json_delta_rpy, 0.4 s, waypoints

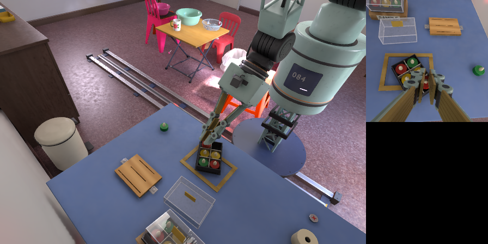R 672 -107 70, 56 -9 -82, -16 -99 1, 9. Camera 1066 104 588, -54 -44 -72, -68 73 6

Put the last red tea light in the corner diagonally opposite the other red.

{"arm": {"position": {"x": 0.7, "y": -0.9, "z": -15.1}, "rotation": {"roll": 0.0, "pitch": -0.1, "yaw": 0.0}}}
